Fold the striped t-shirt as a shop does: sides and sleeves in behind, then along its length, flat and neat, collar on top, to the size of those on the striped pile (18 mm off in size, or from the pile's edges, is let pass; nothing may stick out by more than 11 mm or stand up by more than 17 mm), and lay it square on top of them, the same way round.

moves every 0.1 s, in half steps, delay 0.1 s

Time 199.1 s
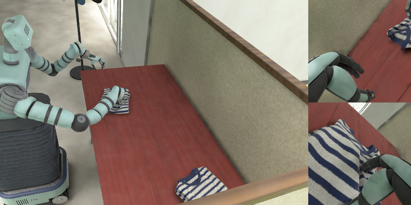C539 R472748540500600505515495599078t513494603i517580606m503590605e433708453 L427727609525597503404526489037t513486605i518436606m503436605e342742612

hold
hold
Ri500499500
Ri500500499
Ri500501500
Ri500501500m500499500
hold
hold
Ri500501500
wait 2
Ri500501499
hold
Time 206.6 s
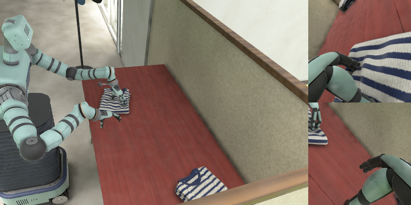C539 R467727475523597512586474544081t513489603i518589604m504590605e406684392 L469747546500600500418500558080t513509603i518412605m503412605e387727584

L497504503500494500500m501501500
L499504501500490500500
L497504503500486500500t501499500
L497502503500482500500
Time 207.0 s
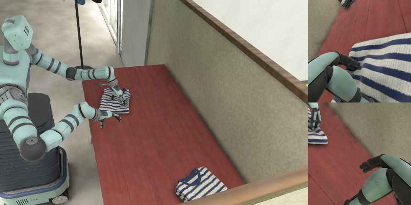C539 R467727475523597512586474544081t513489603i518589604m504590605e406684392 L469747546500600500415500553080t512509603i518412605m504412605e386727584

L497502503500480500500t502498500i500501500m499501500
L494504503499478499500
L493504501499478499500t502499500
L491502503500478500500t502499500
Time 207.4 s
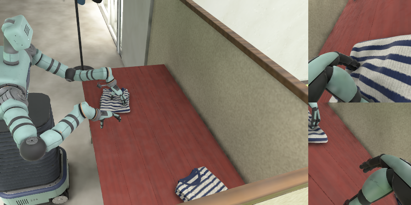C539 R467727475523597512586474544081t513489603i518589604m504590605e406684392 L469747547500600500408500539080t512507603i518413605m504412605e385729583

L491502503500476500500t503499500e496502507
L491504503500478500500t503497500m499501500e497498514
L490504501500478500500e496502507
L489502500500478500500
